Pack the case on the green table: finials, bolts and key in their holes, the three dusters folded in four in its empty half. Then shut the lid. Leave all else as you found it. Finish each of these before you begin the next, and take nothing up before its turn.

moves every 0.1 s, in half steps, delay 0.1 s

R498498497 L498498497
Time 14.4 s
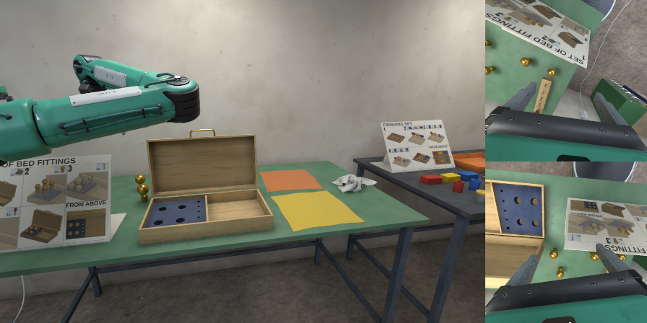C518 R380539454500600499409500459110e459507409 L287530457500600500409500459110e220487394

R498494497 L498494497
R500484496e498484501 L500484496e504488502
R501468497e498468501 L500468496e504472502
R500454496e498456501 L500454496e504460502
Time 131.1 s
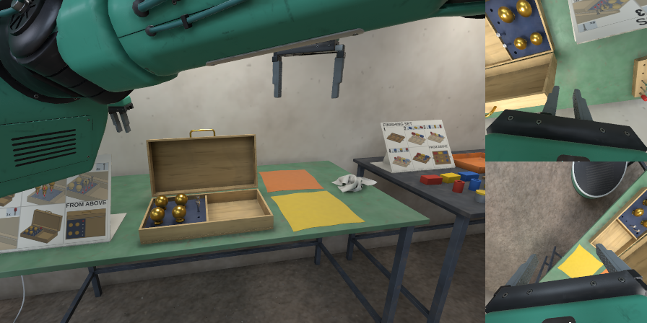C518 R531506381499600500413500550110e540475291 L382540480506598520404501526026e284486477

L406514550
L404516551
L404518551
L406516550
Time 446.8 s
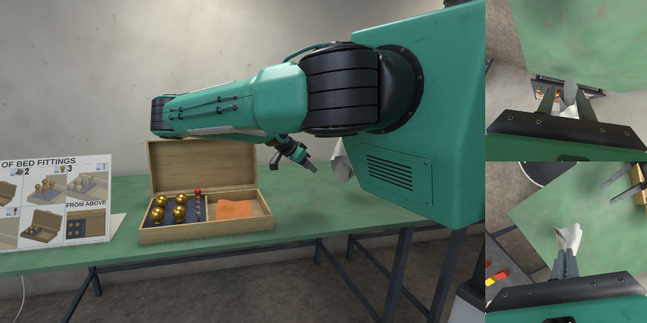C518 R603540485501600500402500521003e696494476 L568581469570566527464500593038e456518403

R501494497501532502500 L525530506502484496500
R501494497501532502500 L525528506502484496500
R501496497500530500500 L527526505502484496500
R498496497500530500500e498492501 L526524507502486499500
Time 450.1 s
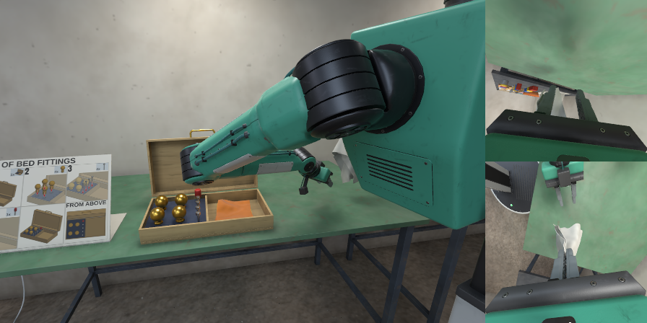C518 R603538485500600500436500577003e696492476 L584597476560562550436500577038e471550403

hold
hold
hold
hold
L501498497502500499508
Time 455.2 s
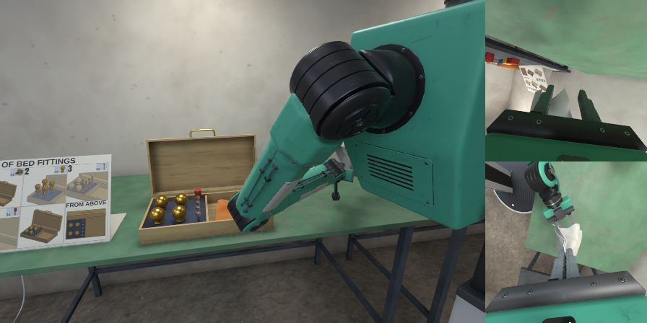C518 R604530486500600500436500577003e695489476 L608594492554538576418500558046e503580397

L502498503e504496507
Le500498504
hold
hold
hold
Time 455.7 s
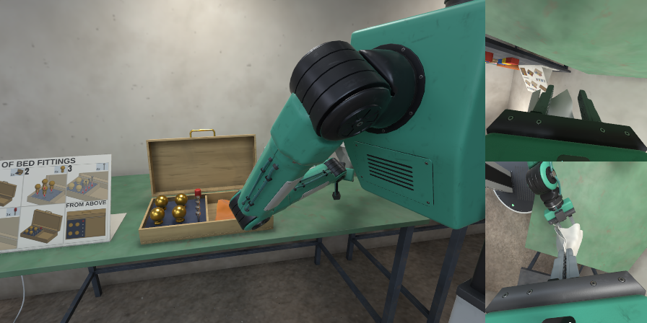C518 R604530486500600500436500577003e695490476 L609595493554538576418500558046e504580397

L501498497502500499460
L501498497502500499460
L498498497500500500460
L498498497500500500479
hold
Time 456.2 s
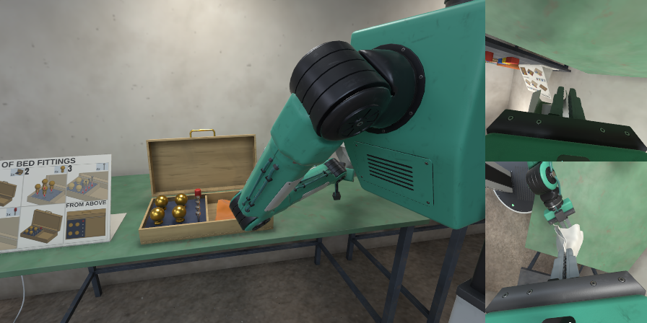C518 R604530485500600500436500577003e695490476 L609594493554537576418500558002e504580397

hold
hold
hold
hold
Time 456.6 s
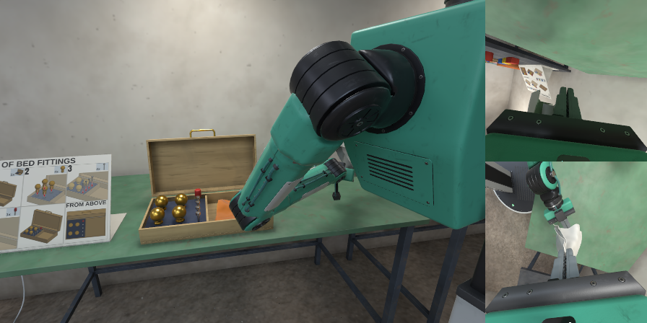C518 R604530486500600500436500577003e695490476 L609595493554537576418501558002e504580397

hold
hold
hold
R503498498500494500500 L493494497498502501500
R506498498500488500500 L487492494498502504500
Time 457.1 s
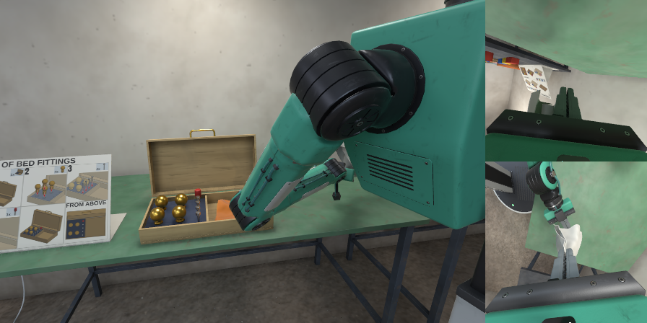C518 R604530486500600500435500576003e696490476 L608594493554538575419501558002e503580397

R509500499500482500500 L480488491496504505500
R513502499500476500500e510500494 L475488487494506506500
R516502499500472500500 L469484489492508505500
R519502500502470499500 L466482488492508505500
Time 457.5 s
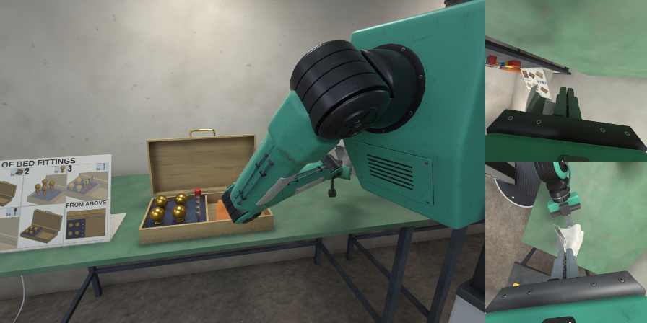C518 R607531486500600500423500564003e698490475 L604592491555543572421500561002e496574400

R519502500502468499500 L465482486493508507500
R519502500499466498500 L467482485493510507500e450448522
R519502500499466498500 L467482485493510507500e451442524
R519502500500468500500 L465482486493510507500
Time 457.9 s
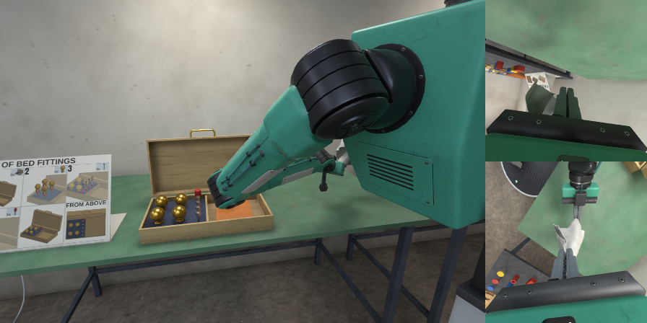C518 R611532487500600500410500544003e702492473 L597589488557549566425499566002e486564404

R518504498502468499500 L469480484491510508500
R518506498502466499500 L472478485492510510500
R516506499503466501500 L473478487492510510500
R516506499503468501500 L475478487492510510500
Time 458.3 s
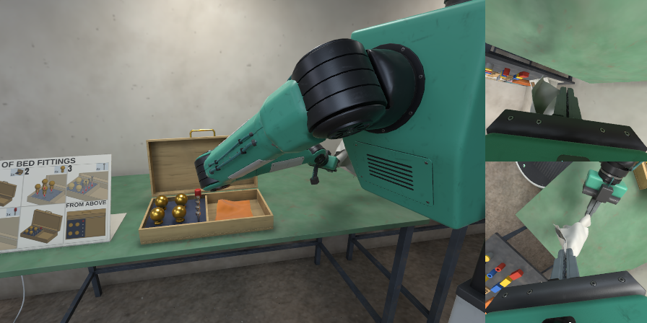C518 R615533487500600501402499522003e706493470 L591585486558556559429499571002e478553408

R515508498502468499500 L475476487490512511500
R515510498502468499500 L477474486490512511500
R512512497503466501500 L479474485491512513500
R512512497506466501500 L479474485491512513500
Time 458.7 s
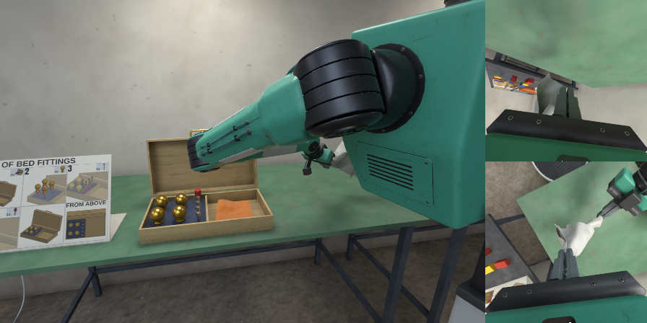C518 R618536488499600503400499498003e709495468 L586581483557565550435498576002e473540411

R511512495506468501500 L481472486490514514500e485428521
R510512496504468502500 L481470486490514514500
R510514496503468501500 L484470486492514514500
R510514496504468500500e514500489 L483470485492514514500
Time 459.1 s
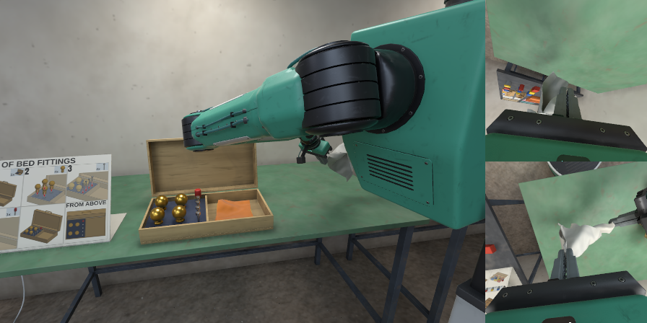C518 R620539487497600505403498475003e713498465 L582575481555573541443497582002e470527415

R510514496506468501500 L483470485490514514500
R511512495506468501500 L481470486490514514500
R511514495503466501500 L481470486491514515500
R510514496503466501500 L481470486492514514500
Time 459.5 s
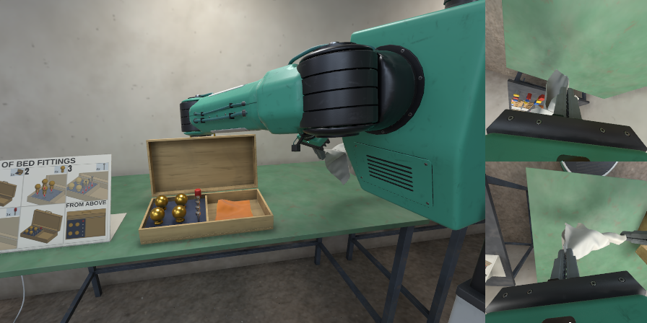C518 R623542487494600507412498453003e716498462 L578570479550581530452497588001e470518417

R508514497506468501500 L484470486491514513500
R507516496507468503500 L484470486491512513500
R506516494505468504500 L484468486492512514500e505462508
R506516494503468505500 L486466485492512514500e509456511
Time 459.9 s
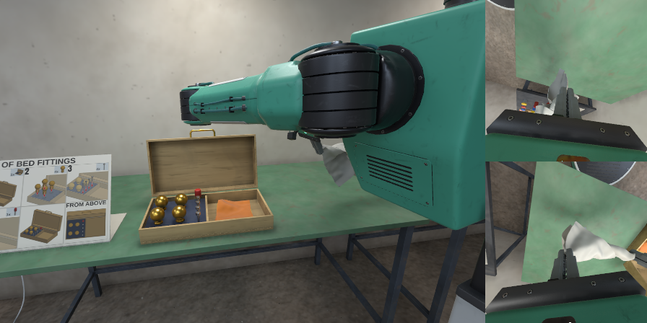C518 R624546487490599509426499433003e720500459 L575564476544587521460498592001e470510418

R504518495503468505500 L487466487492510514500e508462509
R501520494503468505500 L490466488494510513500e511472510
R498518494504468507500 L491464489494510513500e515470512
R498520494505468508500 L493466488494508513500e514466510
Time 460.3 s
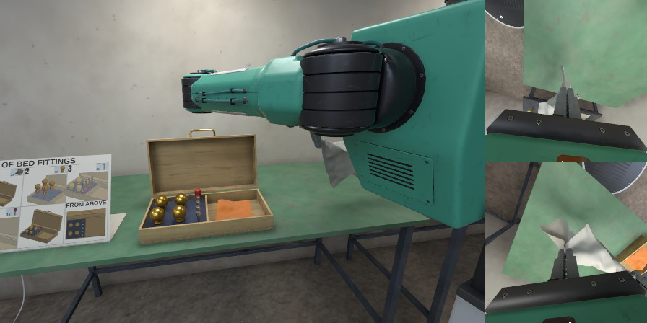C518 R625550487484598508443497418003e723501455 L573557474537592514467499594001e472503420

R498520494505468508500 L494462490496508512500
R497522492504470510500 L495462489496508512500
R494522494502470511500 L496460490496506512500
R494522494502470511500 L496462490498506511500
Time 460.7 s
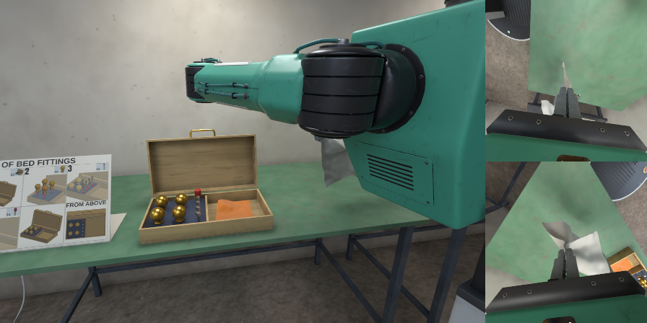C518 R624555486475597506463496407003e727503451 L572549473529595509472499596001e475495422

R494522494504470510500 L496462490498506511500
R493522493504470510500 L496462490496506512500
R492522491504468510500 L498462489496506512500
R495522492504468510500 L498460489496508512500
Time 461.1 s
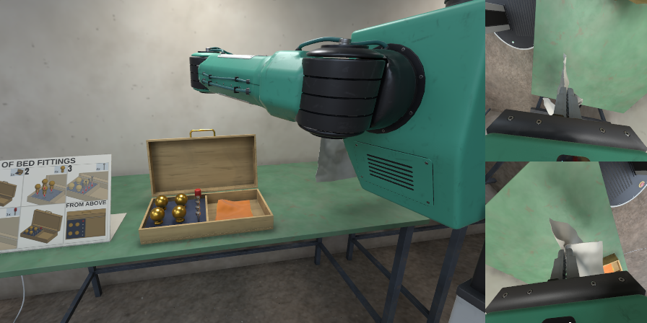C518 R623560485467594502484497401003e728505449 L571542472521598506476499597001e478489423

R496522493504470510500 L498460489498508511500e520464506
R494522494504470510500 L496462490498506511500
R495520492503472508500 L496464490498506511500
R495518492503474508500 L496468490498506511500
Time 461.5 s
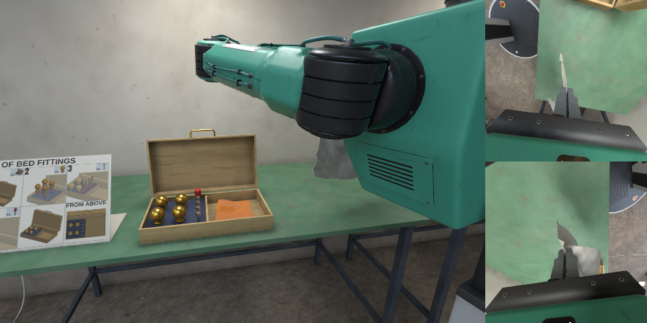C518 R622565484461592496506499400003e729506448 L571534470513599503481500598001e482482424

R496514493502480506500 L497474492498504508500
R497510495502486503500 L498482494499502506500
R498504497501492502500 L498490494
hold
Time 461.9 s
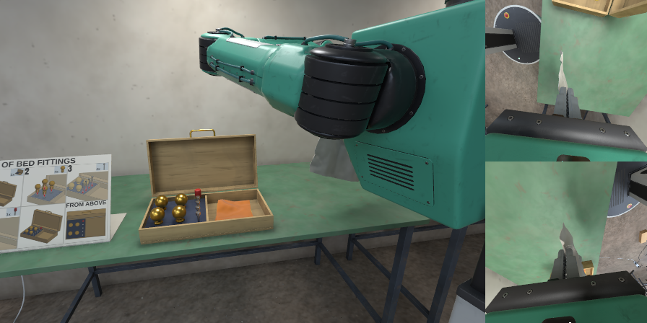C518 R622568484458591493517500401003e729507448 L571531470509600502483500599001e484479425

hold
hold
hold
hold
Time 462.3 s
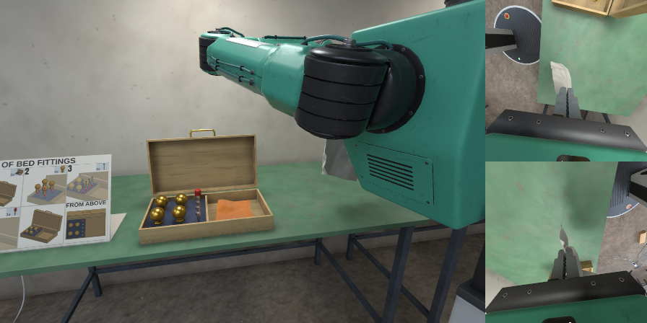C518 R622568484458591493517500401003e729507448 L571531469509600502483500599001e484479425

hold
R498498497502500499540
R498498497502500499540
R500498496500500500535
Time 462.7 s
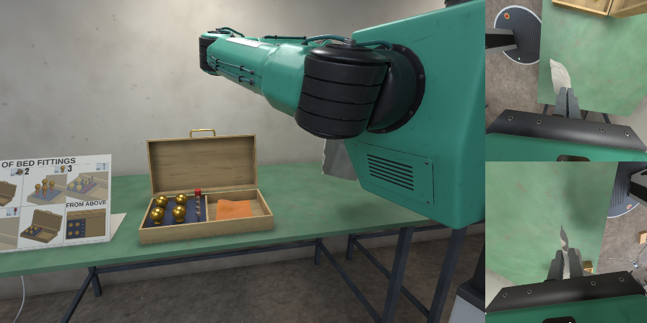C518 R622568484459591493517500401033e729507448 L571531469509600502483500598001e484479425

R501498497
hold
hold
hold
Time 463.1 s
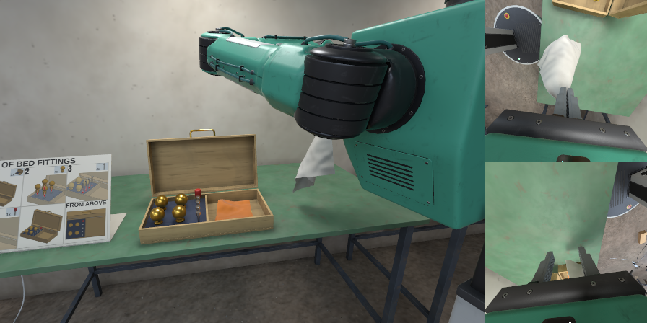C518 R622568484458591493517500401046e729507448 L571531469509600502483500598001e484479424

hold
R500500496500500504500
R502506496499500510500
R506512494498500515500
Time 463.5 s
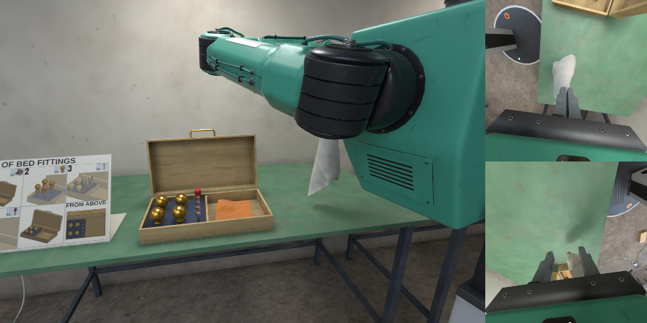C518 R622569483455589493517500401046e730507447 L571531470509600502483500599001e484479425

R507514493496500519500
R504522491496500524500
R498528489495498527500
R489534486495498527500
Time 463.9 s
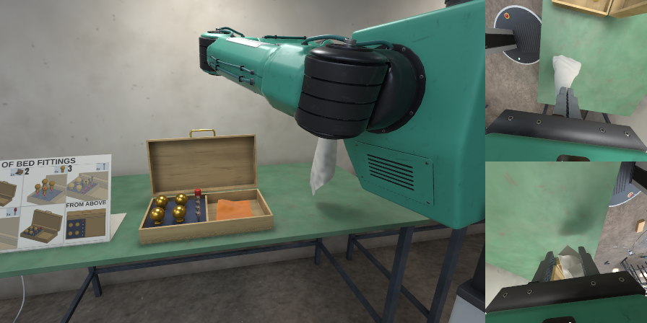C518 R623573482442580490517500402046e734508441 L571531469509600502483500599001e484479425

R483538485497500525500
R479540482498502523500
R478540483497500521500
R478534483497500518500
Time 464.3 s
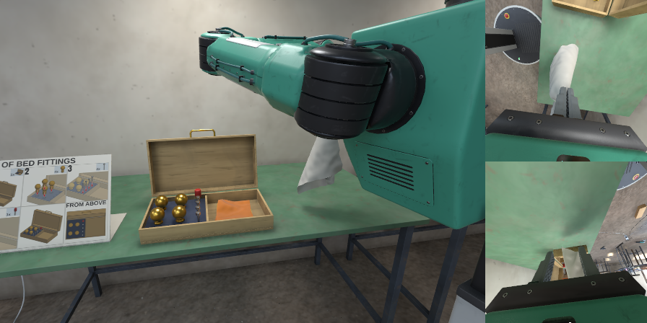C518 R619582480429569488517500401046e733510441 L571531469509600502483500598001e484479424

R479532485497500514500
R483524487498500511500
R486516490498500508500
R494506494500500504500
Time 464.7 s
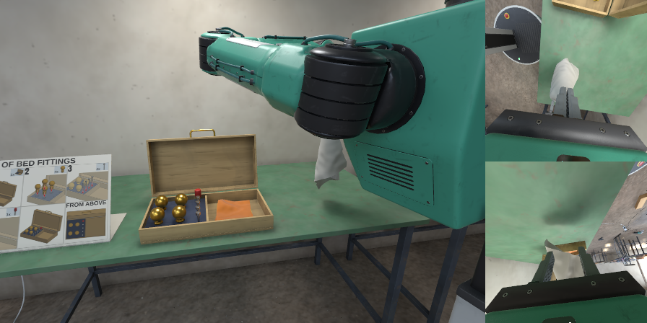C518 R615588478423562487517500401046e732513443 L571531470509600502483500599001e484479425

hold
R501498497
hold
hold
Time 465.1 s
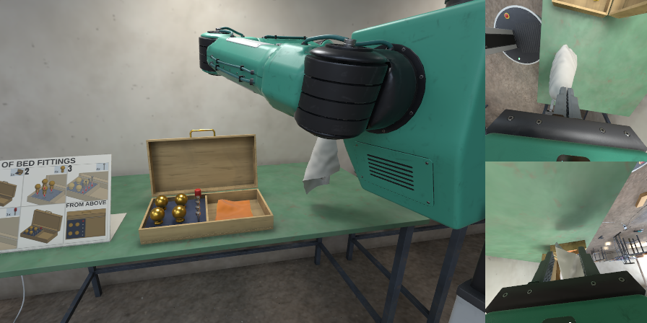C518 R615588477423562487517500401046e732513443 L571531469509600502483500599001e484479424

hold
hold
hold
hold
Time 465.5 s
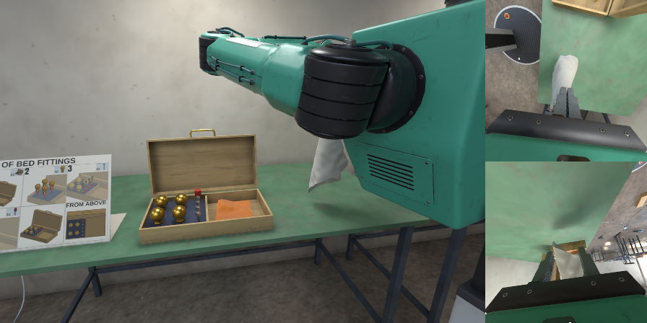C518 R615588477423562487517500401046e732513443 L571531469509600502483500599001e484479424

hold
hold
hold
hold
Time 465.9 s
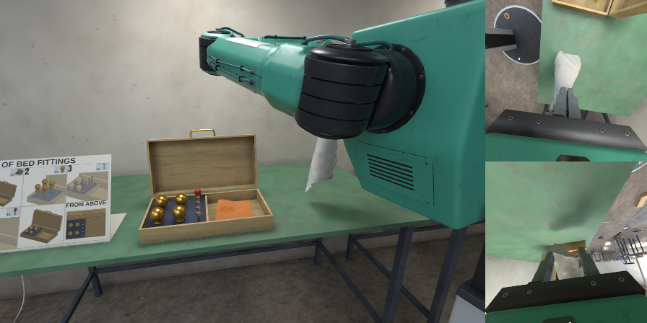C518 R615588477423562487517500401046e732513443 L571531469509600502483500599001e484479425

hold
hold
hold
hold
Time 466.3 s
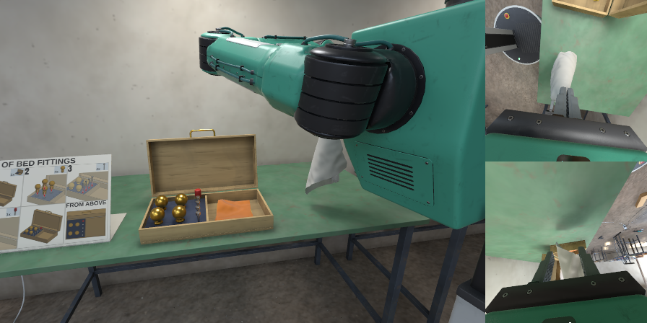C518 R615588477423562487517500401046e732513443 L571531469509600502483500599001e484479425

hold
hold
hold
hold
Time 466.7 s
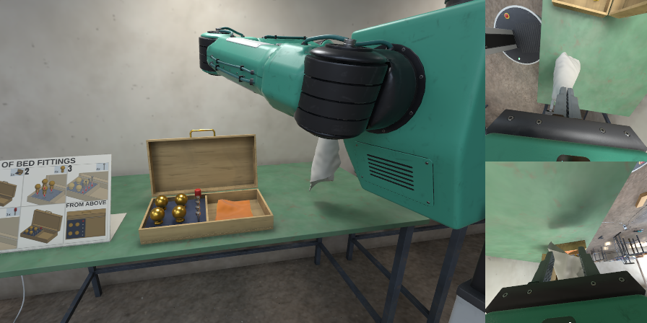C518 R615588477423562487517500401046e732513443 L571531469509600502483500599001e484479425

hold
hold
hold
hold
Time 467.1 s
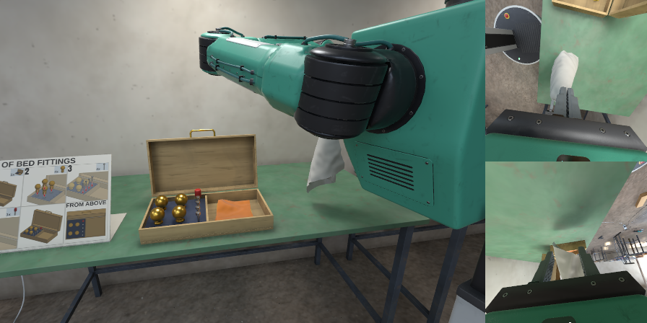C518 R615588477423562487517500401046e732513443 L571531469509600502483500599001e484479425

hold
hold
hold
hold
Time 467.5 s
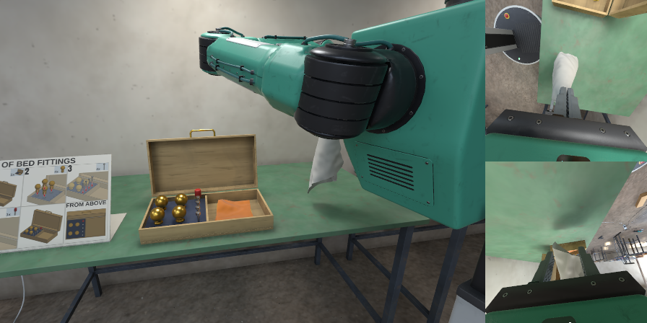C518 R615588477423562487517500401046e732513443 L571531469509600502483500599001e484479424

hold
hold
hold
hold
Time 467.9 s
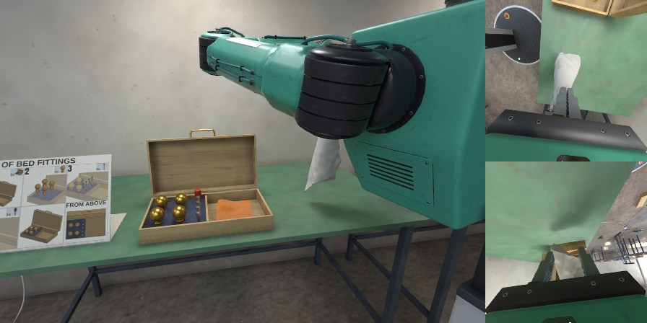C518 R615588477423562487517500401046e732513443 L571531469509600502483500599001e484479424

hold
hold
hold
hold
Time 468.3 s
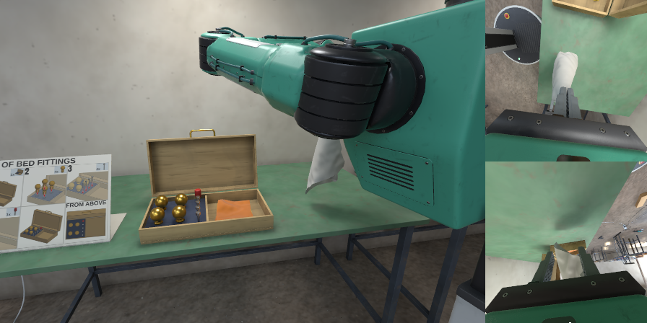C518 R615588477423562487517500401046e732513443 L571531469509600502483500599001e484479425

hold
hold
hold
hold
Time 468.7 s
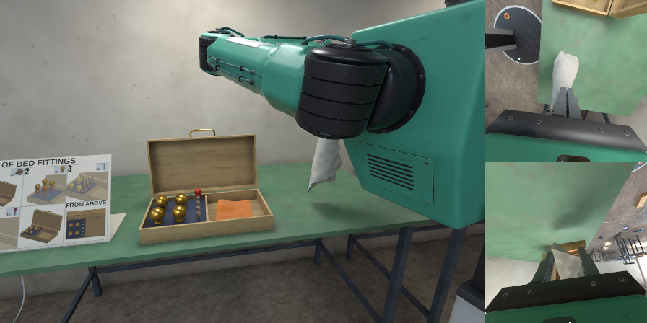C518 R615588477423562487517500401046e732513443 L571531469509600502483500599001e484479425

hold
hold
hold
hold
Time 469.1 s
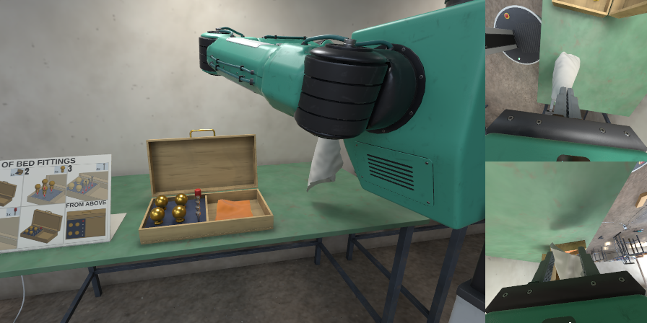C518 R615588477423562487517500401046e732513443 L571531469509600502483500599001e484479425

hold
hold
hold
hold
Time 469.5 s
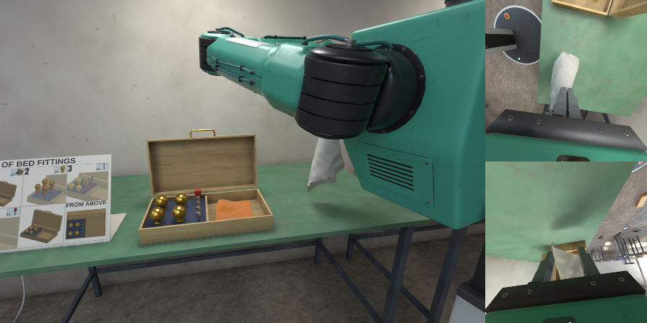C518 R615588477423562487517500401046e732513443 L571531469509600502483500599001e484479425

hold
hold
hold
hold
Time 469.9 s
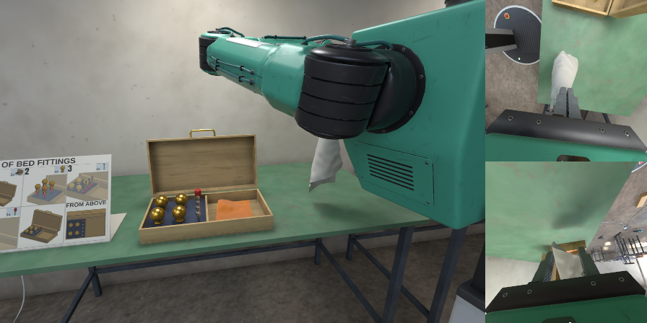C518 R615588477423562487517500401046e732513443 L571531469509600502483500599001e484479425

hold
hold
hold
hold
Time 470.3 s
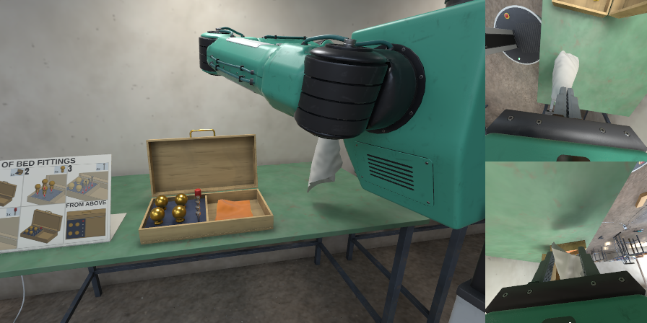C518 R615588477423562487517500401046e732513443 L571531469509600502483500599001e484479424

hold
hold
hold
hold
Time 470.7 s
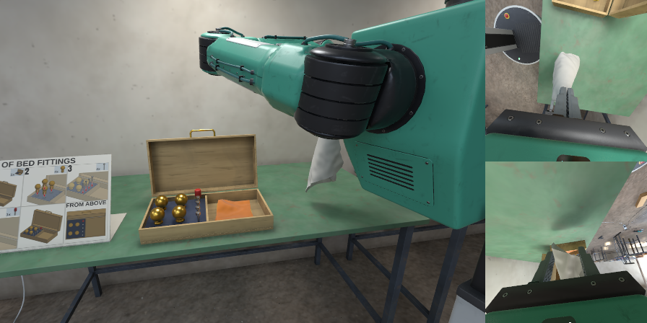C518 R615588477423562487517500401046e732513443 L571531469509600502483500599001e484479425

hold
hold
hold
hold
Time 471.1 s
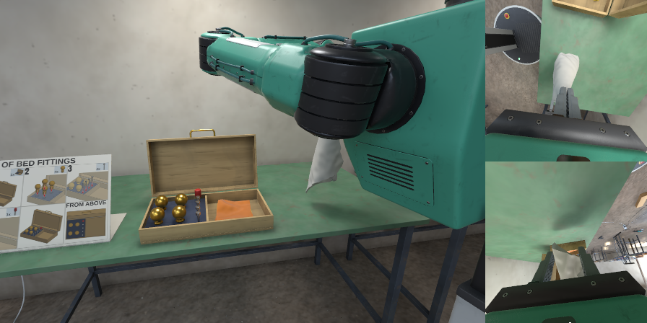C518 R615588477423562487517500401046e732513443 L571531469509600502483500599001e484479425

hold
hold
hold
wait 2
R497498499500500500514 L498498497500506500500
